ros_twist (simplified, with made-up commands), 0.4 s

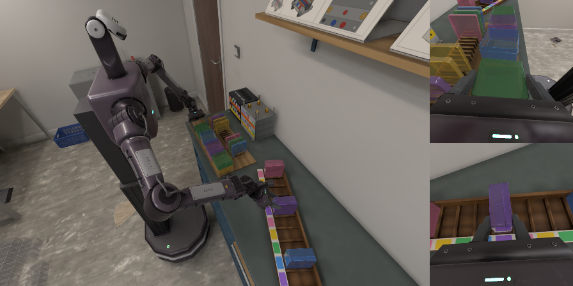R 579 -439 103, 69 -19 -70, -26 -97 0, 41. L 376 277 75, 15 -87 -47, -99 -12 -9, 98. Base. Camera 257 -844 943, 13 72 -68, 96 -26 -10

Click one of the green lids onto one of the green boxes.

right_twist: {linear: {x: 0.000, y: 0.000, z: 0.000}, angular: {x: 0.00, y: 0.00, z: 0.00}}
right_gripper: {position: 0.056}
left_twist: {linear: {x: 0.013, y: 0.017, z: -0.018}, angular: {x: -0.05, y: 0.05, z: 0.00}}
left_gripper: {position: 0.089}
cmd_vel: {linear: {x: 0.000, y: 0.000}, angular: {z: 0.000}}
